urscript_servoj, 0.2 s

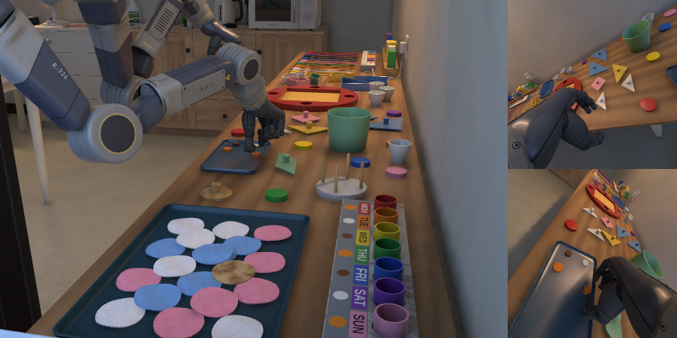R joints -40 43 -19 60 25 -65 -19, 400 270 19, 0 0 -100, 26 97 0, 15, tips 17 26 106, 18 68 108, 6 43 74, -10 40 66, -21 39 59. L joints 96 32 -23 107 43 -106 -30, 261 552 142, 0 0 -100, -94 -34 0, 45, tips 16 -17 124, 24 -77 126, 6 -77 125, -10 -41 66, -21 -39 59. Torso joints 545. Base. Camera 621 -814 384, -19 92 -35, 98 21 -1
servoj([-0.7033, 0.7494, -0.3342, 1.0398, 0.4365, -1.1430, -0.3375]) # right
rq_move(215) # right
set_thumb([0.017, 0.026, 0.106]) # right
set_index([0.018, 0.068, 0.108]) # right
set_middle([0.006, 0.043, 0.074]) # right
set_ring([-0.010, 0.040, 0.066]) # right
set_little([-0.021, 0.039, 0.059]) # right
servoj([1.6816, 0.5592, -0.3976, 1.8695, 0.7520, -1.8418, -0.5291]) # left
rq_move(136) # left
set_thumb([0.016, -0.017, 0.124]) # left
set_index([0.024, -0.077, 0.126]) # left
set_middle([0.006, -0.077, 0.125]) # left
set_ring([-0.010, -0.041, 0.066]) # left
set_little([-0.021, -0.039, 0.059]) # left
set_torso([0.545])
set_base([0.000, 0.000, 0.0000])

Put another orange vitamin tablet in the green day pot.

servoj([-0.7049, 0.7351, -0.3351, 1.0178, 0.4378, -1.1083, -0.3497]) # right
rq_move(219) # right
set_thumb([0.017, 0.028, 0.106]) # right
set_index([0.018, 0.066, 0.108]) # right
set_middle([0.006, 0.044, 0.074]) # right
rq_move(137) # left
set_ring([-0.010, -0.041, 0.065]) # left
set_base([0.000, 0.000, 0.0001])
